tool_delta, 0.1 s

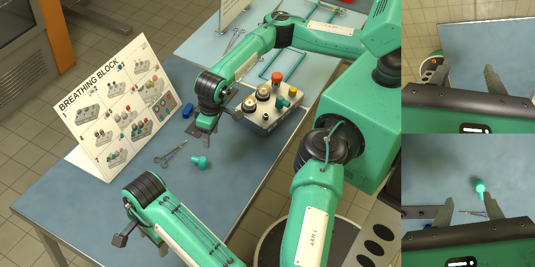R 28 1034 909, 1 100 0, -39 0 -92, 56. L -115 976 520, 1 100 0, -69 1 72, 62. Base. Camera 1158, 0 75 67, 100 0 0

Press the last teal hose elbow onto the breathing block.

R486525524500499496500 L500500500 B500500500
